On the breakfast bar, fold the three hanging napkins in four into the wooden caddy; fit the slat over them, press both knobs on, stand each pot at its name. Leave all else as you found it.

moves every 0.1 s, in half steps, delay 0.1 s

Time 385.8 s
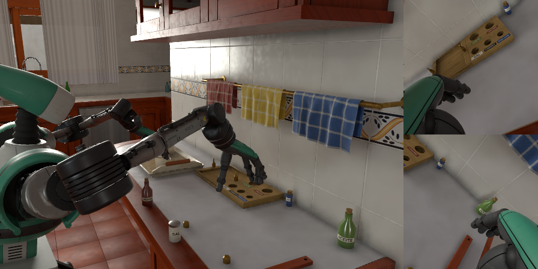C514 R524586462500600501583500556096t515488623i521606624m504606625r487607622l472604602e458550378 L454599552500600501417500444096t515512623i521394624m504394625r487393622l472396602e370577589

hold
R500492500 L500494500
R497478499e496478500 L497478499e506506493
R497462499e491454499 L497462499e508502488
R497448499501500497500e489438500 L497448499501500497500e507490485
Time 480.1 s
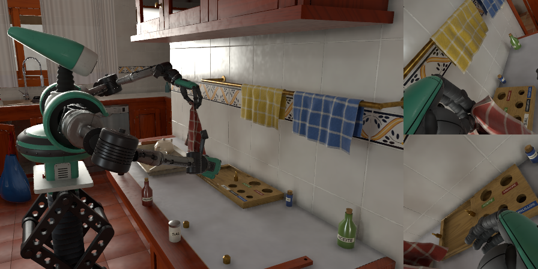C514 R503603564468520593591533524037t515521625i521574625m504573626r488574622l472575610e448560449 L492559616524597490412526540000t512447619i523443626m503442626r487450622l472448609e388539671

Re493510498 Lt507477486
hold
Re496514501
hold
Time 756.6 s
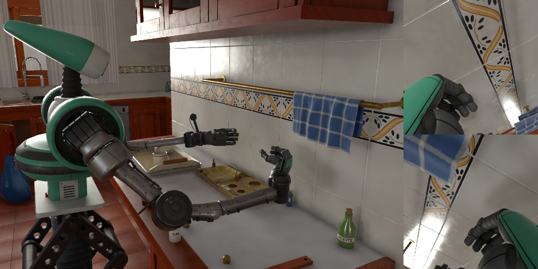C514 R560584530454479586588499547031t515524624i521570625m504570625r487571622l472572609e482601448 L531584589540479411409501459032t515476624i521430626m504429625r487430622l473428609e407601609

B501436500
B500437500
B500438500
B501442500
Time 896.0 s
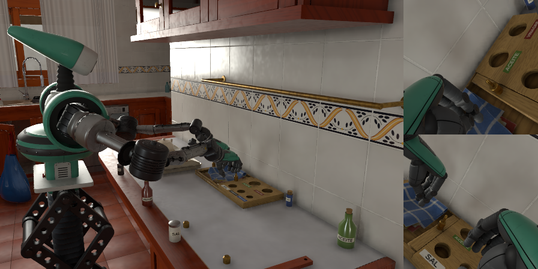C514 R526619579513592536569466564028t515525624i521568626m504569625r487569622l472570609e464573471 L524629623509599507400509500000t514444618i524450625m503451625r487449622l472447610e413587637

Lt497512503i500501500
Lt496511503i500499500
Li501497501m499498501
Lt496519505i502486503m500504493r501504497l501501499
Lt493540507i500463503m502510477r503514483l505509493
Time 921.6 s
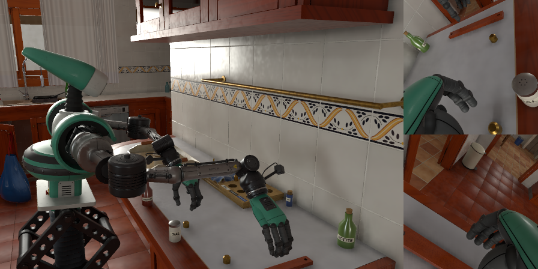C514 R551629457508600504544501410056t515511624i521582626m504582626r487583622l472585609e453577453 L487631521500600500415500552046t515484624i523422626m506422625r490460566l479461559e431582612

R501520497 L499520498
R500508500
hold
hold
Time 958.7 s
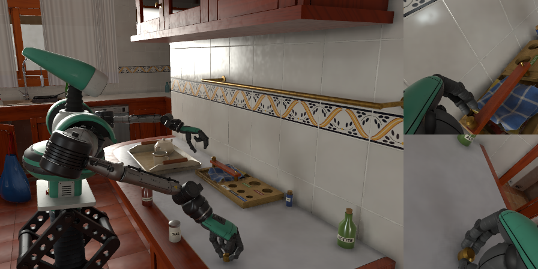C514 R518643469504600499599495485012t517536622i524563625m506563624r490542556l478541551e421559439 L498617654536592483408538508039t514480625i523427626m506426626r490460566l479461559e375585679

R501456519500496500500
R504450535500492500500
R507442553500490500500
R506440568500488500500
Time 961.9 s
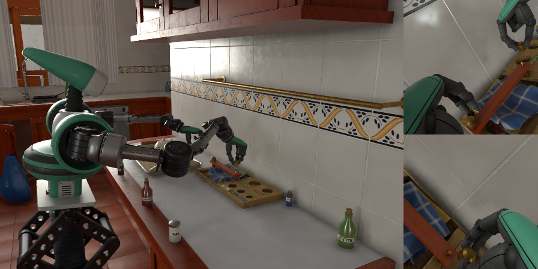C514 R537618609505600504577494564012t517536622i524563625m506563624r490543556l478541551e479586516 L498617654536592483408538508039t514480625i523427626m506426626r490460566l479461559e375585679

R503512514
R500508506
hold
R500500500
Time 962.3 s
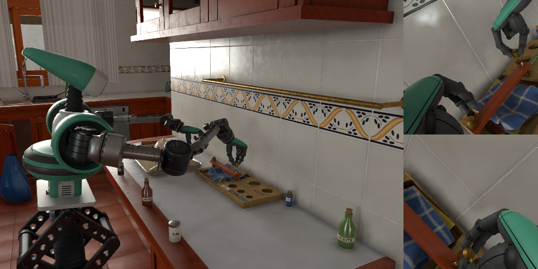C514 R538621613505600505576493565012t517536622i524563625m506563624r490543556l478541551e479587519 L498617654536592483408538508039t514480625i523427626m506426626r490460566l479461559e375585679

hold
hold
R499502498
R499504498502500499500
R500508496
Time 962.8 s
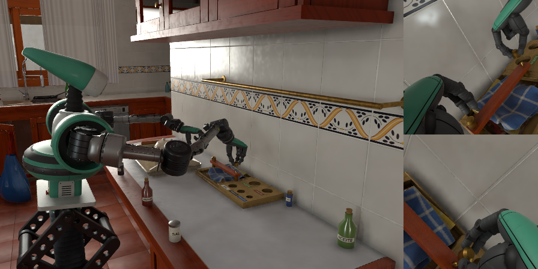C514 R538621613505600505576493565012t517536622i524563625m506563624r490543556l478541551e479587519 L498617654536592483408538508039t514480625i523427626m506426626r490460566l479461559e375585679

R500510494502500499500
R500512494503500501500
R500512496
R501510497502500499500
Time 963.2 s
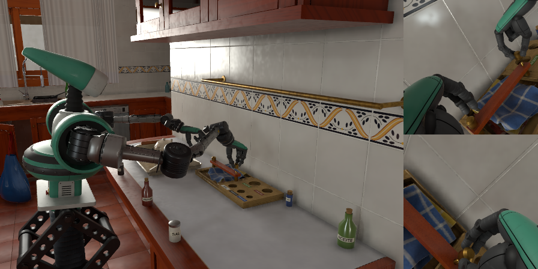C514 R538623612505600507576492565012t517536622i524563625m506563624r490543556l478541551e479588518 L498617654536592483408538508039t514480625i523427626m506426626r490460566l479461559e375585679

R499508498
R498508501
R500508500
hold
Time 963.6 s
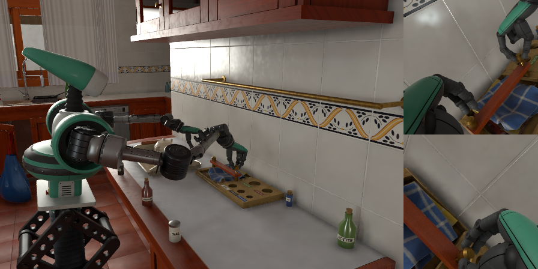C514 R538625612505600507576491564012t517536622i524563625m506563624r490543556l478541551e479590517 L498617654536592483408538508039t514480625i523427626m506426626r490460566l479461559e375585679

hold
hold
R497502499
R497504499
R499506498
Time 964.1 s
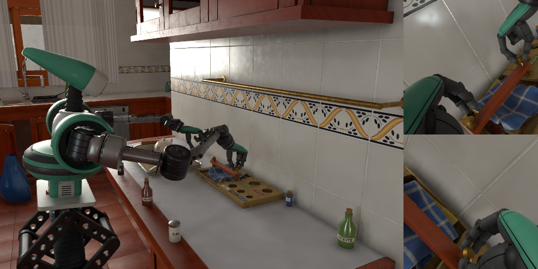C514 R538626612506600507576491564012t517536622i524563625m506563624r490543556l478541551e479590517 L498617654536592483408538508039t514480625i523427626m506426626r490460566l479461559e375585679

R500504500
R500506500
R500506500
R500506500
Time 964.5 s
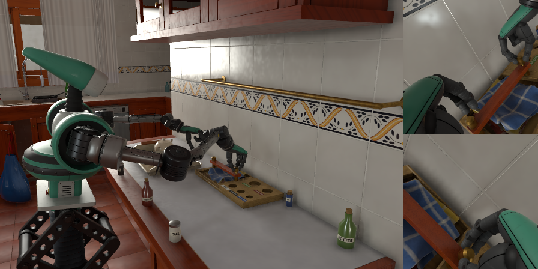C514 R538627612506600507576491564012t517536622i524563625m506563624r490543556l478541551e478591517 L498617654536592483408538508039t514480625i523427626m506426626r490460566l479461559e375585679

R500504500
hold
hold
hold
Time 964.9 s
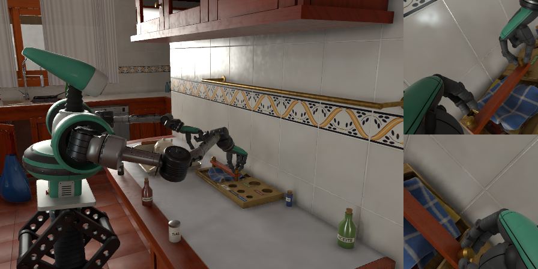C514 R538628612506600507576491564012t517536622i524563625m506563624r490543556l478541551e478591517 L498617654536592483408538508039t514480625i523427626m506426626r490460566l479461559e375585679

R497502499
R497506499
R500506500
R500506500
R499510498
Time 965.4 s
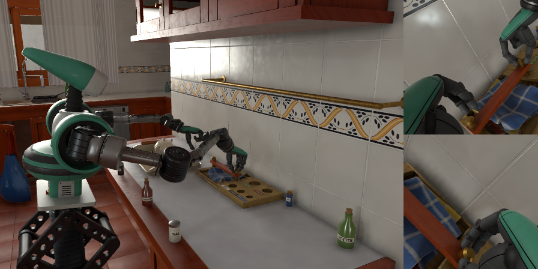C514 R538629612506600507576491564012t517536622i524563625m506563624r490543556l478541551e478591517 L498617654536592483408538508039t514480625i523427626m506426626r490460566l479461559e375585679

R499512498
R499514498
R500516500
R500518500
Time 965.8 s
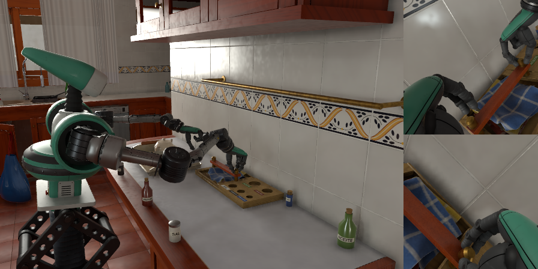C514 R538629612506599508576490564012t517536622i524563625m506563624r490543556l478541551e478592517 L497617654536592483408538508039t514480625i523427626m506426626r490460566l479461559e375585679

R499520498
R499520498
R500522500
hold
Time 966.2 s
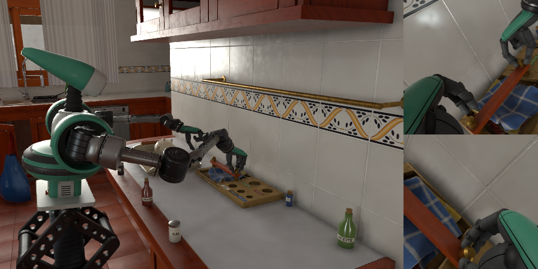C514 R538630612506599508576490564011t517536622i524563625m506563624r490543556l478541551e478592517 L497617654536592483408538508039t514480625i523427626m506426626r490460566l479461559e375585679

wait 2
R499516498
R499512498
R500508500
R500504500
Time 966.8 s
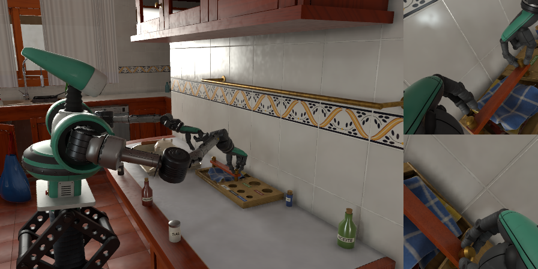C514 R538630612506599508576490564011t517537622i524563625m506563624r490543556l478541551e478592517 L497617654536592483408538508039t514480625i523427626m506426626r490460566l479461559e375585679

R498502501
R498500501
hold
R498500501
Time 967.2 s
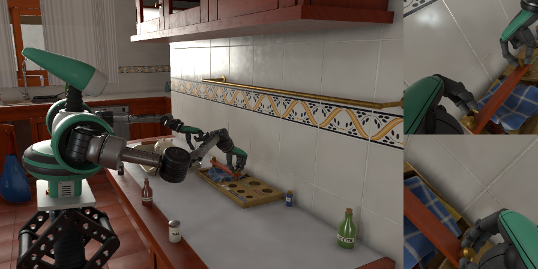C514 R538630612506600507576491564011t517536622i524563625m506563624r490543556l478541551e478592517 L498617654536592483408538508039t514480625i523427626m506426626r490460566l479461559e375585679

hold
hold
R499498498
R499496498
hold
R498494501
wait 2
R497498499e502492499
R499500498t502523490i497487495m500488494
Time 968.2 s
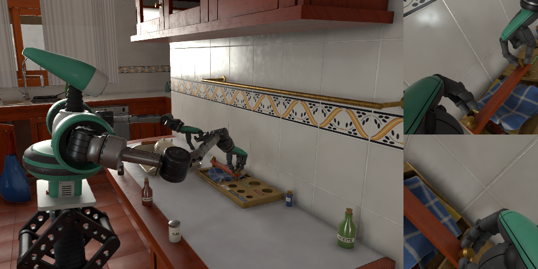C514 R538629612505600507576491564012t517536622i524563625m506564624r490543556l478541551e478592517 L498617654536592483408538508039t514480625i523427626m506426626r490460566l479461559e375585679

Rt500508498i499495499m500496499
Rt500499500i500501500m500501500
Rt500499500i500501500m500501500
Rt500498500i500502500m500501500
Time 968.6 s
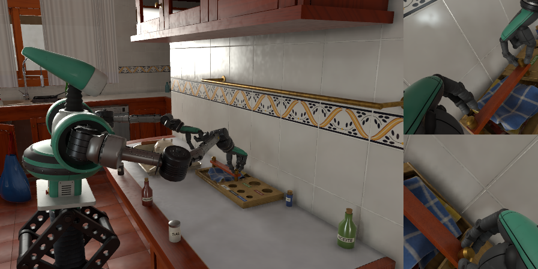C514 R538629612506600507576491564014t517535623i524564625m506565625r490543556l478541551e478591517 L498617654536592483408538508039t514480625i523427626m506426626r490460566l479461559e375585679

Rt500498500i500502500m500502500
Rt499492500i500505500m500506500r500499501l500499501
Rt499489501i500509500m500510500r500499502l501498503
Rt499490501i500507500m500507500r500498506l500498505
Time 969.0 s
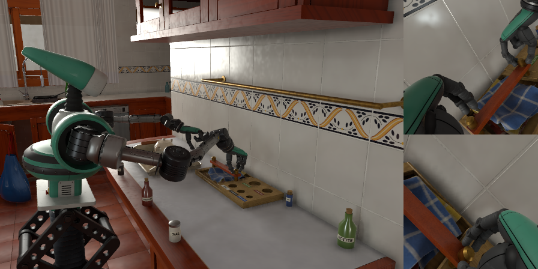C514 R538629612506600507576491564024t517530623i524569625m506570625r490542556l478541551e478591516 L498617654536592483408538508039t514480625i523427626m506426626r490460566l479461559e375585679

Rt499494501i500502500m500502500r500499504
Rt499497501
R498500501t499498501m500498501r500498503l501500502
Rr500498503
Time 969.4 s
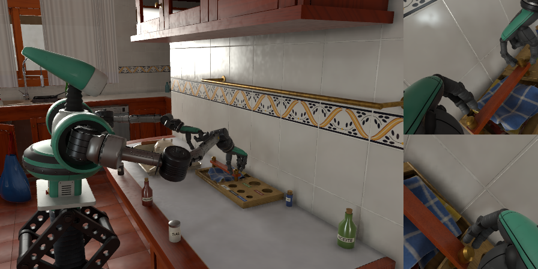C514 R538629612505600507576491564037t515521624i524573625m506574625r490541561l478539556e478591516 L498617654536592483408538508039t514480625i523427626m506426626r490460566l479461559e375585679

Rr500499503l501500502
Rr500500502l500500502
R500498500
R500494500r500501501
R500488500i499501500m500501500r500501501l500500501
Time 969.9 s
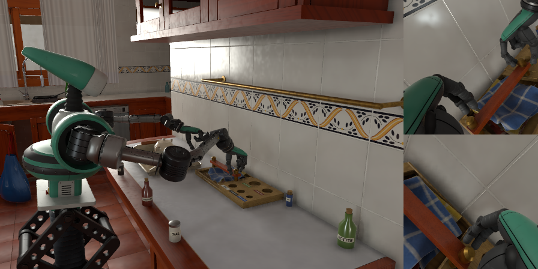C514 R538629612505600507576491564037t515520625i524573625m506573626r490539565l478539559e478591517 L498617654536592483408538508039t514480625i523427626m506426626r490460566l479461559e375585679

R500480500
R500470500t500499500
R500466500i500501500
R499466498m500501500
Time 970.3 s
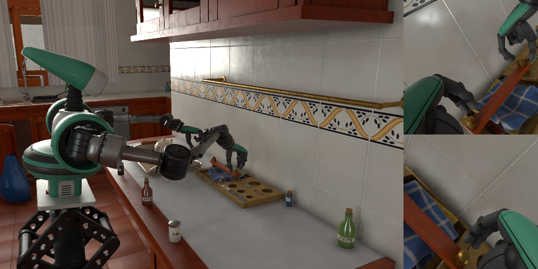C514 R538625612506600507576491564038t515520625i523573625m506574626r490540566l478539560e478589517 L498617654536592483408538508039t514480625i523427626m506426626r490460566l479461559e375585679

R498470490501502502500t500499500
R497470480503506503500t500499500i500501500m500501500
R492470462508512505500
R488472445513516506500t500498500i500502500m500501500
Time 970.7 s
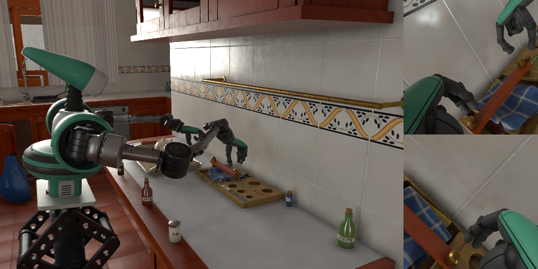C514 R538618609504600509578491562040t515519624i523575625m506575626r490540566l478539560e479587515 L498617654536592483408538508039t514480625i523427626m506426626r490460566l479461559e375585679

R484474427516522509500
R481476420519524510500
R484482433514520510500
R490488455509514507500e493496453
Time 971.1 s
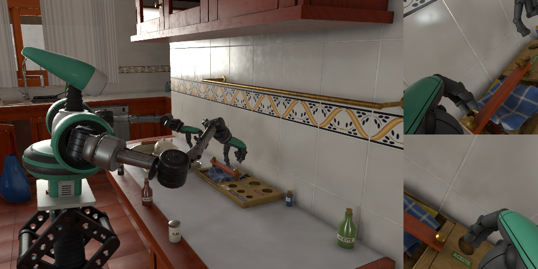C514 R534613595502598521587489548043t515518624i523576625m506575626r490540566l478539560e478589499 L498617654536592483408538508039t514480625i523427626m506426626r490460566l479461559e375585679

R495494481
hold
hold
hold
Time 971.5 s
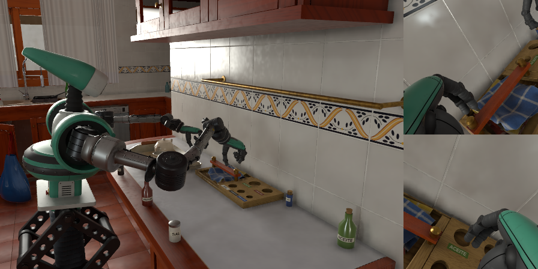C514 R533612591500597523589489544043t515518624i523576625m506575626r490540566l478539560e477589493 L498617654536592483408538508039t514480625i523427626m506426626r490460566l479461559e375585679

hold
B500493500
B500481500
B500468500
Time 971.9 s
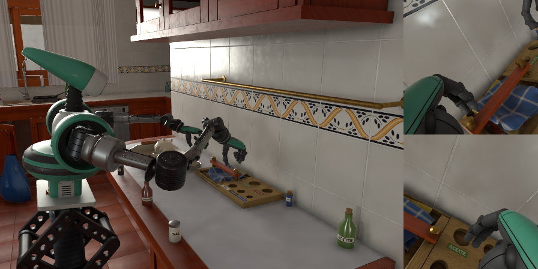C514 R533612590500597522589490544043t515518624i523576625m506575626r490540566l478539560e477589492 L498617654536592482408538507039t514480625i523427626m506426626r490460566l479461559e376585679

B500457500
B500448500
B500444500
B500445500
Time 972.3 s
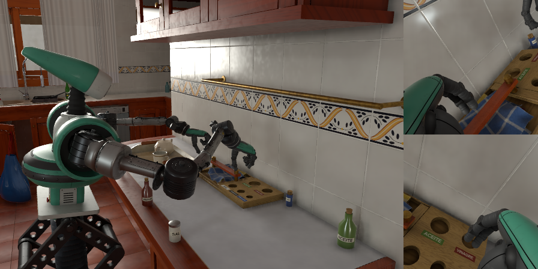C514 R542612572500597523589490544043t515518624i523576625m506575626r490540566l478539560e485589477 L507617636536592483408538508039t514480625i523427626m506426626r490460566l479461559e383585663

B501449500
B501456500
B500467500
L498500505500500500500 B500480500
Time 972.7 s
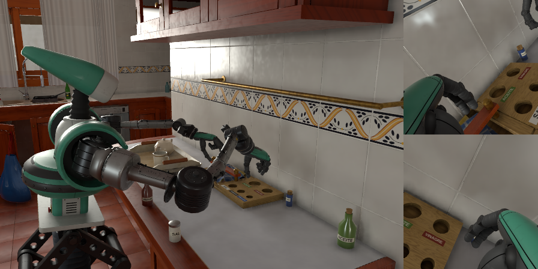C514 R552612554500597523589490544043t515518624i523576625m506575626r490540566l478539560e495589458 L516617617536592483408537508039t514480625i523427626m506426626r490460566l479461559e393585645

hold
L495500508
hold
hold
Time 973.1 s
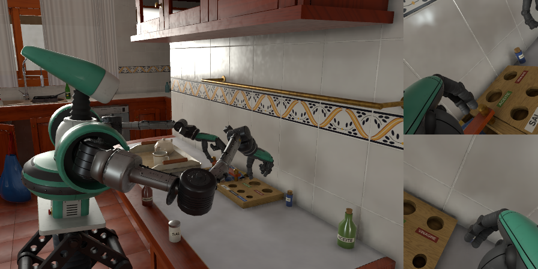C514 R553612552500597523589490544043t515518624i523576625m506575626r490540566l478539560e497589453 L517617615536592483408537508039t514480625i523427626m506426626r490460566l479461559e395585640

hold
hold
hold
hold
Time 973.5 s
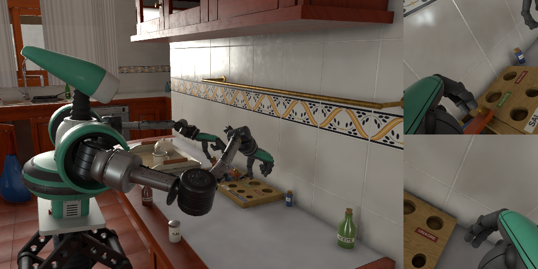C514 R553612551500597523589490544043t515518624i523576625m506575626r490540566l478539560e497589453 L518617615536592483408537508039t514480625i523427626m506426626r490460566l479461559e395585640

hold
hold
hold
hold
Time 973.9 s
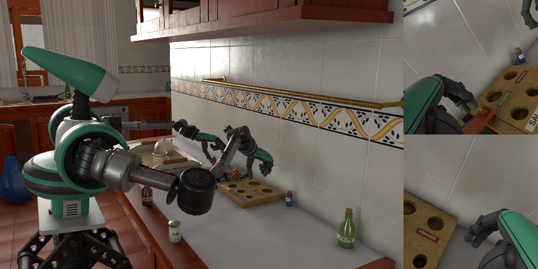C514 R553612552500597523589490544043t515518624i523576625m506575626r490540566l478539560e497589454 L517617615536592483408537508039t514480625i523427626m506426626r490460566l479461559e395585640

hold
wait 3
Rt500498500i500502501m500499499
Rt500491501i498511502m499486491
Rt500481501i495521501m499472473
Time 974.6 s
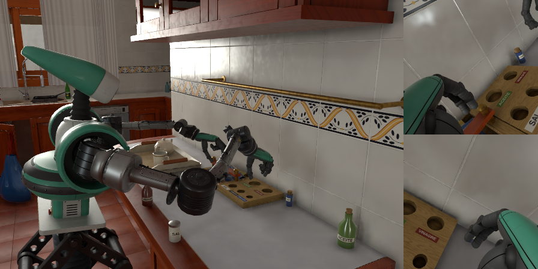C514 R553612552500597523589490544044t515517625i523578626m506574625r490540566l478539560e497589454 L517617615536592483408537508039t514480625i523427626m506426626r490460566l479461559e395585640

Rt500475499i494524498m500471462
Rt501479497i494517496m501485464
Rm501495476
Rt500495499
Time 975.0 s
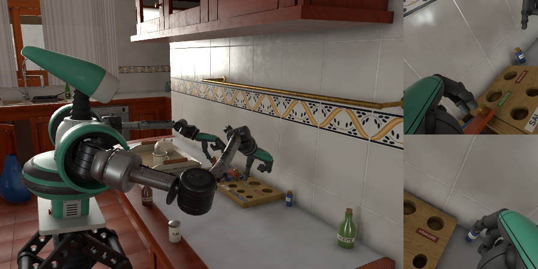C514 R553612552500597523589490544068t515491624i517603625m506544583r490540566l478539560e497589454 L517617615536592483408537508039t514480625i523427626m506426626r490460566l479461559e395585640

Rm500499494
hold
Rt500504501i499497501m500500499 L499500498i500499500
R505498490501504502500t500501501i499499501 L497498491501502502500
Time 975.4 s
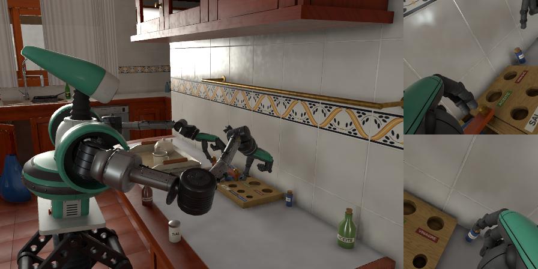C514 R553612552500597523589490544071t515488623i516605624m506543574r490540566l478539560e497589454 L517617615536592483408537508039t514480625i523427626m506426626r490460566l479461559e395585640

R511498479503510501500t500504501i500497501 L492496478501506504500t501501500i500498500m500499500
R523496459505518502500i500498501 L486494456504510505500t501502500
R534494442508524504500i500494501 L479492437507514508500t500501500
R539494434510526505500t500503501i500496501 L474492424508518510500t500502500i500498500m500498500
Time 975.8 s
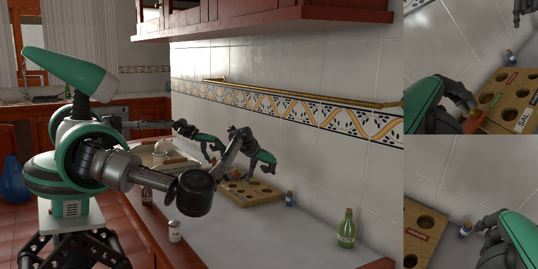C514 R556612546501597525593490535066t515492624i515602625m506543574r490540566l478539560e496589451 L515617609532593483407535513042t515482625i523425626m506425626r490460566l479461559e395584640

R538496437510526505500t500508502i500490502m500500499r500500499l501500499 L475494422507518508500i500499500
R537498439510524503500t500501500i500498500m500501500r500500501l501500500 L474498420505518509500t500503500i500497500m500497500
R538498441510524503500t500502499i500497499m500501500 L472498419505520509500t500501500i500499500m500499500
R537500444508524504500t500499499i500500499m500500501r500500501 L470498415507520508500t500503500i500497500m500497500
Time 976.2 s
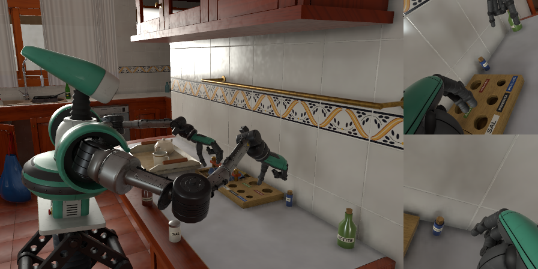C514 R565611533503595532598491517057t515497625i515594626m506544574r490540566l479539559e494589444 L509616592524596484408528527046t515484625i523423626m506422626r490460566l479461559e398584640

R537500444510524503500t500502499i500497499e491492476 L471498411507522508500t500501500i500499500m500499500e525492493
R535500446509524501500t500504500i500497500 L470500409507522508500t500503499i500497499m500497499e533492490
R535500446509522501500t500505500i500496500 L470500407507524506500i500499499m500499499e534494489
R534500449510522503500t500505500m500500499 L467500406507524506500t500503500i500497500m500497500
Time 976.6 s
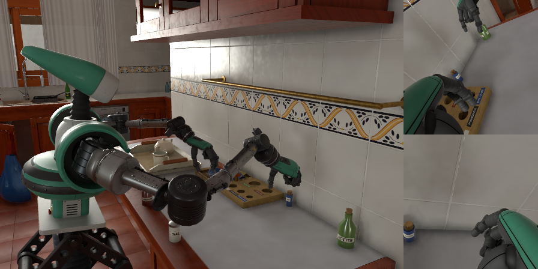C514 R572611522508592538600492499053t515499624i515591625m506544575r490540566l479539560e491588439 L503616574517598486412521542051t515486624i523420625m506420625r490460566l479461559e403582638

R536500448511522502500t500505500i500496500 L467500406507524506500m500498500
R535500451511522500500t500505500 L469500405507524506500t500502500i500497500m500497500
R535500451508522499500t500509500i500490500m500500499r500500499l500500499 L468500403507524506500t500502500
R536500453508520499500t501521499i501479499m500500497r500500497l500500497 L469500405506524504500t500502500i500498500m500498500
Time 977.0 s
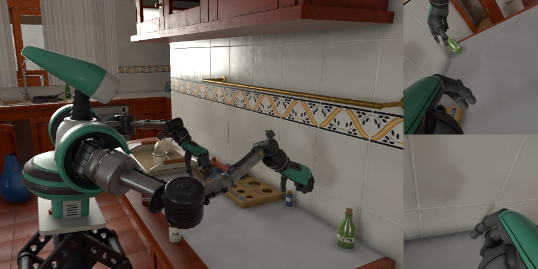C514 R580611511513589543598494483045t515505624i515587625m506544574r490540566l479539560e490588435 L496616554510599489420515558056t515488624i523418625m506417625r490460566l479461559e412582634

R536500453509520501500t500503500i500498500m500500501r499500500l499500500 L470502407504524505500t500503500i500498500m500498500
R536500454509518501500t500498500m500500501r500500501l500500501 L469502411504522505500i500498500m500498500e551492464
R538500454508518499500t499495500i499507500m500500502 L470502413505520502500i500498500m500498500
R540500453506518500500t500498500i500502500 L470502413505520502500
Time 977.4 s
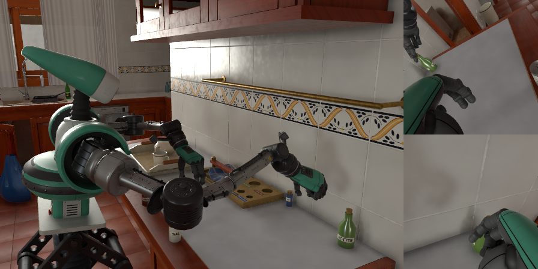C514 R588611501518586547595496470035t515512624i515581625m506544574r490540566l478539559e489588434 L490617535505600492430510571061t515491624i523415625m506415625r490460566l479461559e423582628

R541500450506518498500t500501500i500499500 L469506411505520502500t500501500
R547500448506518498500 L469510411503522503500
R551502447506518498500e509494512 L468514409503522501500
R550502451505516496500t500505500i500495500m500500499r500500499 L470516415503520501500
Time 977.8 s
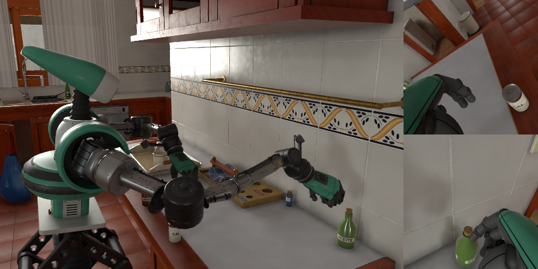C514 R598611491525584548590498457034t515513624i515581625m506544574r490540566l479539559e490588436 L483619517502600495442506581063t515492624i523414625m506414625r490460566l479461559e433581618

R547504459505514496500t500502500i500498500m501500500r499500500 L474518424504516500500t500501500i500499500m500499500
R537506473503512497500t500505500i500495500m500500499 L480520441502512499500
R529506485501510497500t500499500i500501500m500500501 L487520458502510499500
R517510500501506497500 L493522475
